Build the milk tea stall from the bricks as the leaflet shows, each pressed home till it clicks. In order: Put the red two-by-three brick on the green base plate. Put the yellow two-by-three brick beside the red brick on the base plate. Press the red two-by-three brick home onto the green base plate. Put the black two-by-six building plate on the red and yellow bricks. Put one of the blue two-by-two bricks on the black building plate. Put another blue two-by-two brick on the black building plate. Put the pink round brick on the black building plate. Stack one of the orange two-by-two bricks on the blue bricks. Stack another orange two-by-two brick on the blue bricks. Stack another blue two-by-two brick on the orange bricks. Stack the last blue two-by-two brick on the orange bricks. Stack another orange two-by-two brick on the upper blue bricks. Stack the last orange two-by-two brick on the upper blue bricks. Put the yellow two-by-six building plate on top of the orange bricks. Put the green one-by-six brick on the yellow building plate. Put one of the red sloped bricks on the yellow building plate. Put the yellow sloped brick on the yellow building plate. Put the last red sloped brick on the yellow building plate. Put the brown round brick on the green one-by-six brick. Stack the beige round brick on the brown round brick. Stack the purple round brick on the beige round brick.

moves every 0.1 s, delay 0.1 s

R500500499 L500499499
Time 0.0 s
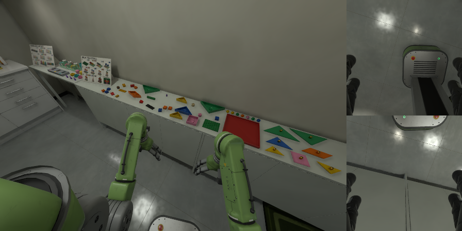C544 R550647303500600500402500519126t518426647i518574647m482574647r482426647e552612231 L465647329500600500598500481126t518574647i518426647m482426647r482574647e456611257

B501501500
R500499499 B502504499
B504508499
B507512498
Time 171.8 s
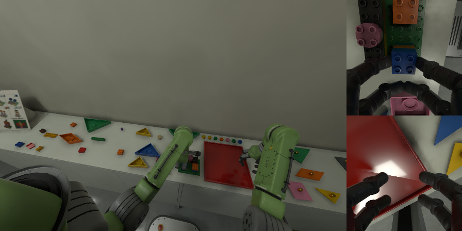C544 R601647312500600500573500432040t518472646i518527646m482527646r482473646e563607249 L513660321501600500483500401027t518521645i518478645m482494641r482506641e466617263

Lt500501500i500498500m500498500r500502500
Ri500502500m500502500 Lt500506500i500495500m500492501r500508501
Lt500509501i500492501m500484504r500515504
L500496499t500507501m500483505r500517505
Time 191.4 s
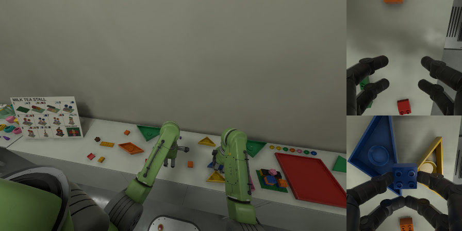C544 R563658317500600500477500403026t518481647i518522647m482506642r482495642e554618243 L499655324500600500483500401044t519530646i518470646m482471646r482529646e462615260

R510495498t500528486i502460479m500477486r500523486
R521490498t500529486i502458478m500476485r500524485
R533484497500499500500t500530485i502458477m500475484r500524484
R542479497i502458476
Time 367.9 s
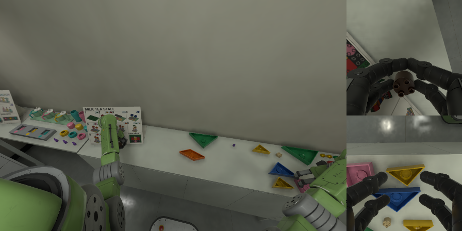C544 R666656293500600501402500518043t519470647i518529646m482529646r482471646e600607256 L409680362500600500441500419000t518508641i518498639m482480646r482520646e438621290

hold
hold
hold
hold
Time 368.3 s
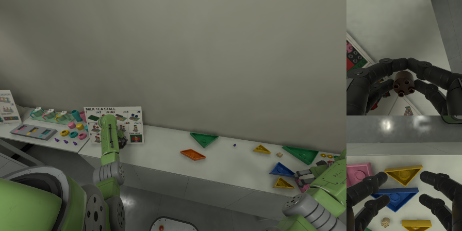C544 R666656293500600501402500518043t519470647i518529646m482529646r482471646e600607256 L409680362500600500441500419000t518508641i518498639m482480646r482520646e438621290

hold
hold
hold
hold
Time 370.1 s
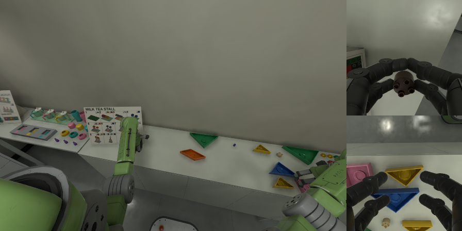C544 R666656293500600501402500518043t519470647i518529646m482529646r482471646e600607256 L444677355499600501511501401000t518508641i518498639m482480646r482520646e452621278

L550496489499468498500
L543496491500472498500e510496496
L534497493500478499500e508498497
L526498494500484499500
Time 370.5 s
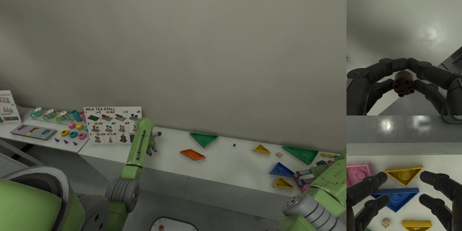C544 R666656293500600501402500518043t519470647i518529646m482529646r482471646e600607256 L466676351499600500556501417000t518508641i518498639m482480646r482520646e457618274

L517498496500490499500
L510499497500495499500
L505499498500498499500
hold
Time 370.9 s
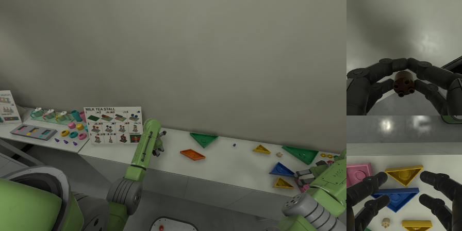C544 R666656293500600501402500518043t519470647i518529646m482529646r482471646e599607256 L474675349499600500569501427000t518508641i518498639m482480646r482520646e459617273

hold
hold
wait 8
L498499500
L498500500501500499500
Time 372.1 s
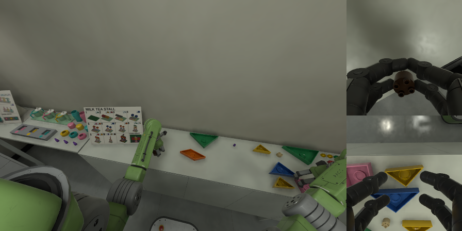C544 R666656293500600501402500518043t519470647i518529646m482529646r482471646e600607256 L475675349500600500569500428000t518508641i518498639m482480646r482520646e459617273

L496502498507500493500
L495504495514500485500
L494505494518500481500
L494505494519500481500
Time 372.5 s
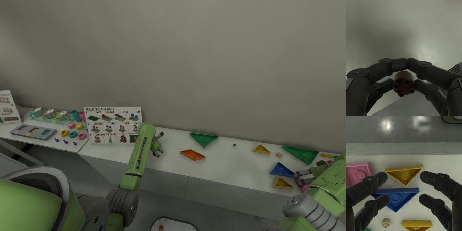C544 R666657293500600500402500518043t519470647i518529646m482529646r482471646e599607256 L474676348514598513569500428000t518508641i518498639m482480646r482520646e457620265

L494506494518500481500
L499500500500500500500
hold
hold
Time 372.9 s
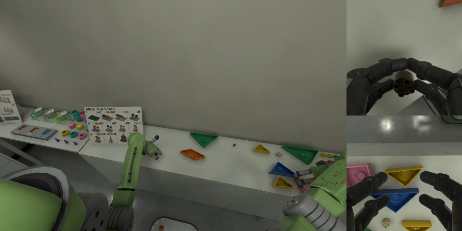C544 R666656294500600501402500518043t519470647i518529646m482529646r482471646e600607257 L474677349526594524569500427000t518508641i518498639m482480646r482520646e455624255

hold
hold
hold
hold
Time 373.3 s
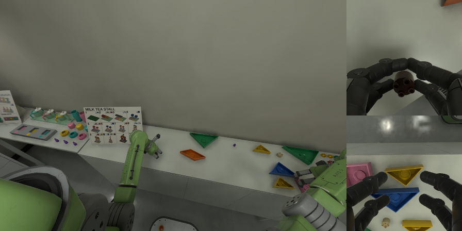C544 R666657293500600500402500518043t519470647i518529646m482529646r482471646e599607256 L474677348524594523569500428000t518508641i518498639m482480646r482520646e455623256

hold
hold
hold
hold
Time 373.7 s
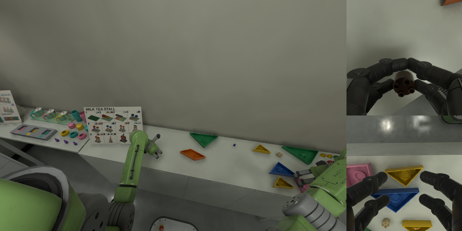C544 R666656293500600501402500518043t519470647i518529646m482529646r482471646e600607256 L474677348524594523569500428000t518508641i518498639m482480646r482520646e455623257

hold
hold
hold
hold
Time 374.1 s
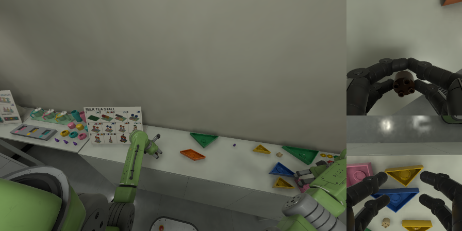C544 R666656293500600501402500518043t519470647i518529646m482529646r482471646e600607256 L474677348524594523569500428000t518508641i518498639m482480646r482520646e455623257

hold
hold
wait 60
B500498500
B500496500
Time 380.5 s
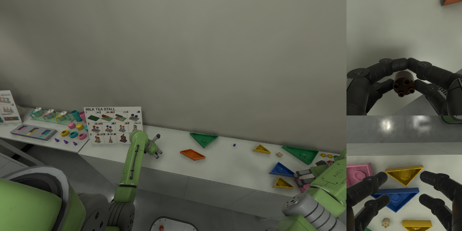C544 R666656293500600501402500518043t519470647i518529646m482529646r482471646e600607256 L474677348524594523569500428000t518508641i518498639m482480646r482520646e455623257

B501495500
B501494500
B501492500
B501491500
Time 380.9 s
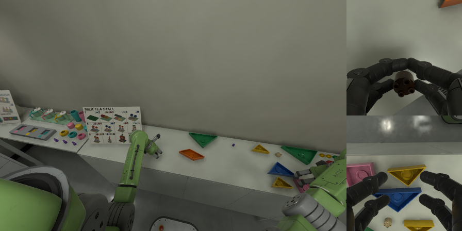C544 R666656293500600501402500518043t519470647i518529646m482529646r482471646e599607256 L474677348524594523569500428000t518508641i518498639m482480646r482520646e455623257

B501490500
B501490500
B501489500
B501490500
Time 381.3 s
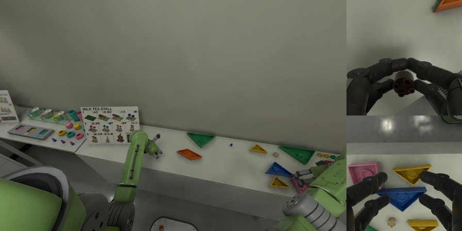C544 R666656293500600501402500518043t519470647i518529646m482529646r482471646e599607256 L474677348524594523569500428000t518508641i518498639m482480646r482520646e454623257

B501490500
B501491500
B501491500
B501492500
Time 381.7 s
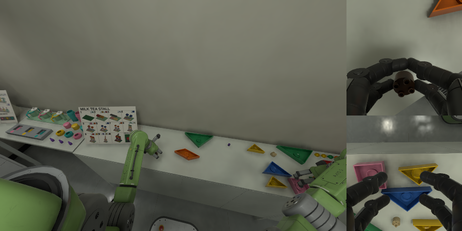C544 R666656293500600501402500518043t519470647i518529646m482529646r482471646e599607256 L474677348524594523569500428000t518508641i518498639m482480646r482520646e454623257

B501493500
B500495500
B500496500
hold
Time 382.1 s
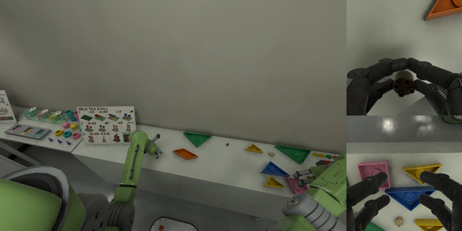C544 R666657293500600501402500518043t519470647i518529646m482529646r482471646e599607256 L473677348524594523569500428000t518508641i518498639m482480646r482520646e454623257

hold
B500499500
B500497500
B500495500
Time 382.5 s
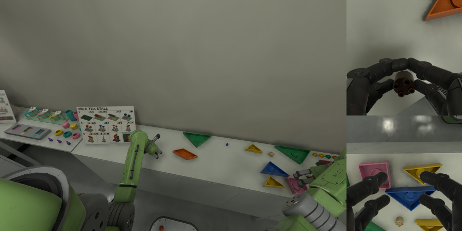C544 R666656293500600501402500518043t519470647i518529646m482529646r482471646e600607256 L474677348524594523569500428000t518508641i518498639m482480646r482520646e455623257

B501494500
B501493500
B501492500
B501491500
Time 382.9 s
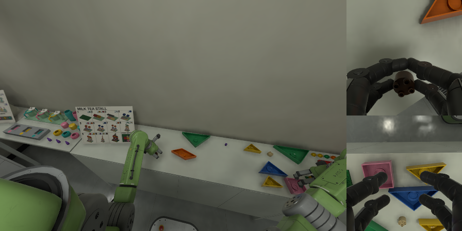C544 R666656293500600501402500518043t519470647i518529646m482529646r482471646e599607256 L474677348524594523569500428000t518508641i518498639m482480646r482520646e454623257

B501490500
B501489500
B501489500
B501490500
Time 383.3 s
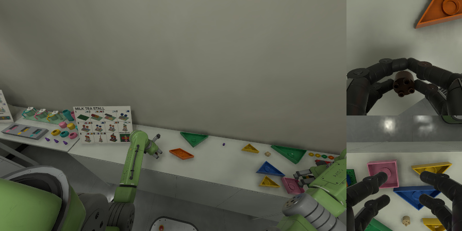C544 R666656293500600501402500518043t519470647i518529646m482529646r482471646e599607256 L474677348524594523569500428000t518508641i518498639m482480646r482520646e455623257

B501490500
B501491500
B501492500
B501493500
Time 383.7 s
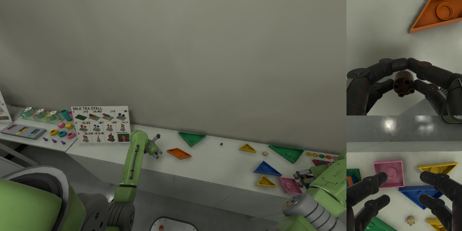C544 R666657293500600501402500518043t519470647i518529646m482529646r482471646e599607256 L474677348524594523569500428000t518508641i518498639m482480646r482520646e454623257

B501494500
B500495500
hold
B500498500
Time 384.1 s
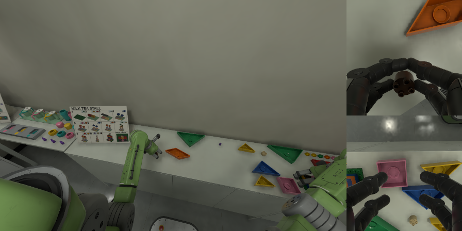C544 R666657293500600501402500518043t519470647i518529646m482529646r482471646e599607256 L474677348524594523569500428000t518508641i518498639m482480646r482520646e454623257

B501497500
B501494500
B501489500
B502483500
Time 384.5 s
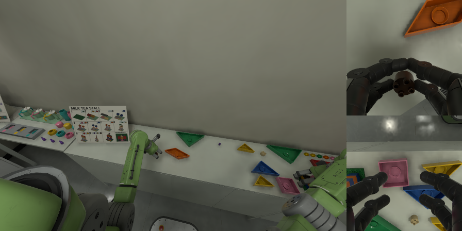C544 R667656293500600501402500518043t519470647i518529646m482529646r482471646e600607256 L474677348524594523569500428000t518508641i518498639m482480646r482520646e455623257

B502477500
B503472500
B503468500
B504463500
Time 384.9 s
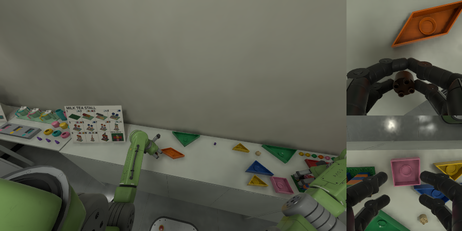C544 R666656293500600501402500518043t519470647i518529646m482529646r482471646e599607256 L474677348524594523569500428000t518508641i518498639m482480646r482520646e454623257

B504459500
B505455500
B505452500
B505448500
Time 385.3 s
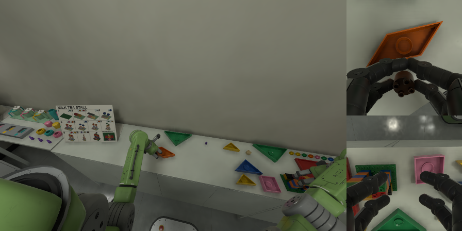C544 R666656293500600501402500518043t519470647i518529646m482529646r482471646e598607256 L474677348524594523569500428000t518508641i518498639m482480646r482520646e453623257

B505445500
B506442500
B506440500
B506438500
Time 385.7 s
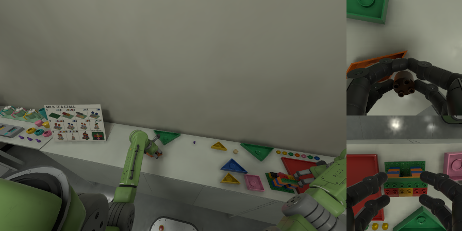C544 R666656293500600501402500518043t519470647i518529646m482529646r482471646e597607256 L474677348524594523569500428000t518508641i518498639m482480646r482520646e452623257

B507438500
B507437500
B506436500
B506436501
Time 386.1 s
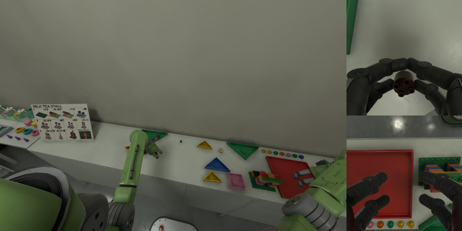C544 R666657293500600501402500518043t519470647i518529646m482529646r482471646e596607256 L474677348524594523569500428000t518508641i518498639m482480646r482520646e451623257

B507437501
B507438500
B506439499
B506441500
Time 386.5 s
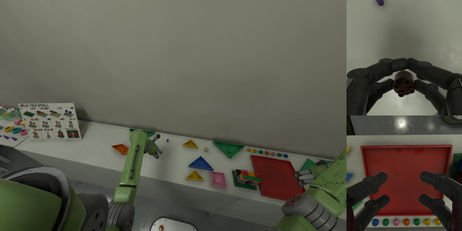C544 R666656293500600501402500518043t519470647i518529646m482529646r482471646e596607257 L474677348524594523569500428000t518508641i518498639m482480646r482520646e451623257

B506444500
B505447500
B505450500
B505453500
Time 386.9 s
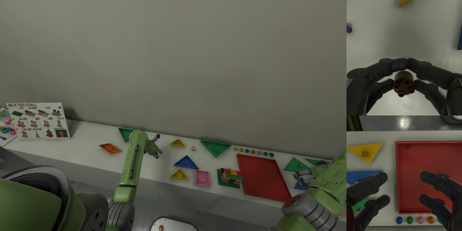C544 R666657293500600501402500518043t519470647i518529646m482529646r482471646e596607256 L473677348524594523569500428000t518508641i518498639m482480646r482520646e452623257

B504457500
B504461500
B504466500
B503470500
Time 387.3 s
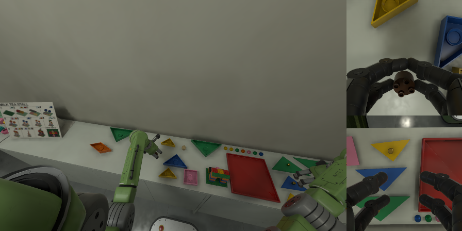C544 R666657293500600501402499518043t519470647i518529646m482529646r482471646e597607256 L473677348524594523569500428000t518508641i518498639m482480646r482520646e452623257

B502475500
B502480500
B502486500
B501491500
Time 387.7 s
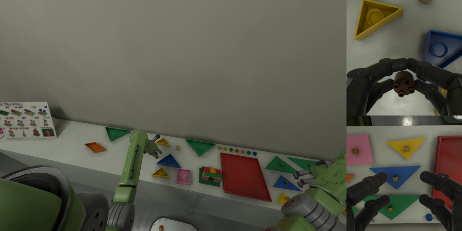C544 R666657293500600501402499518043t519470647i518529646m482529646r482471646e598607256 L473677348524594523569500428000t518508641i518498639m482480646r482520646e453623257

hold
hold
hold
hold
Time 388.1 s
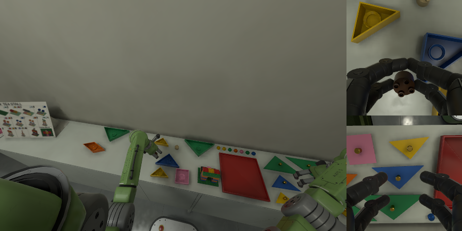C544 R666656293500600501402500518043t519470647i518529646m482529646r482471646e599607256 L473677348524594523569500428000t518508641i518498639m482480646r482520646e455623257

hold
hold
hold
hold
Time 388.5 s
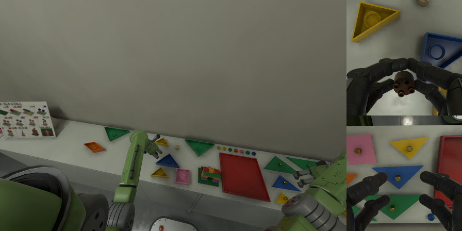C544 R666656293500600501402500518043t519470647i518529646m482529646r482471646e600607256 L474677348524594523569500428000t518508641i518498639m482480646r482520646e455623257

hold
hold
hold
hold
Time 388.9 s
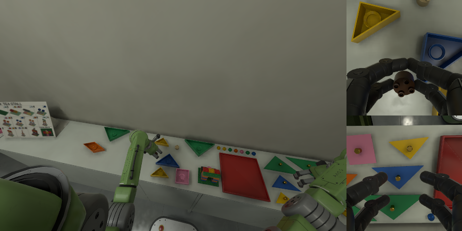C544 R666656293500600501402500518043t519470647i518529646m482529646r482471646e600607256 L474677348524594523569500428000t518508641i518498639m482480646r482520646e455623257

hold
hold
hold
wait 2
L504498497500506500500
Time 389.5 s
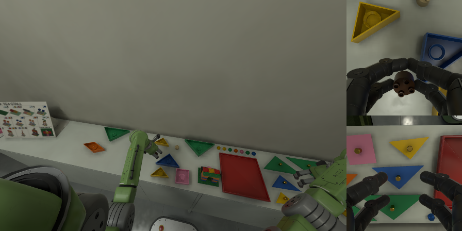C544 R666656293500600501402500518043t519470647i518529646m482529646r482471646e600607256 L474677348524594523569500428000t518508641i518498639m482480646r482520646e455623257

L509497495499513501500
L513496494499521501500
L516495493499527501500
L518493493499532502500
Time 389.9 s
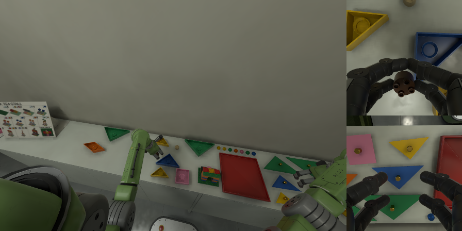C544 R666656293500600501402500518043t519470647i518529646m482529646r482471646e600607256 L477676346527595518555500417000t518508641i518498639m482480646r482520646e455623259

L520493492499535503500
L521493491499537503500
L521493491499538502500
L521493491500538502500
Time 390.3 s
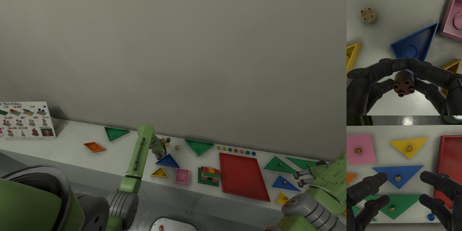C544 R666656293500600501402500518043t519470647i518529646m482529646r482471646e600607256 L486674343528596503508500400000t518508641i518498639m482480646r482520646e457621265

L521493491500537502500
L521493491500537503500
L521492491501537502500
L521492490502537502500
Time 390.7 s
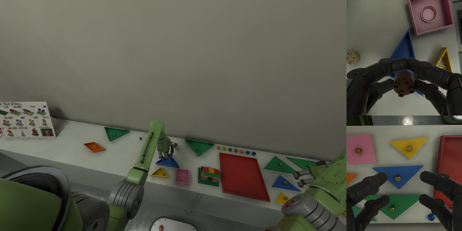C544 R666656293500600501402500518043t519470647i518529646m482529646r482471646e600607256 L496671339521597489454500411000t518508641i518498639m482480646r482520646e461618272

L521492490502537502500e514498511
Re501500501 L521492490502537502500e515499510
L521492491502537501500e515498508
L522492491502537501500e515493506
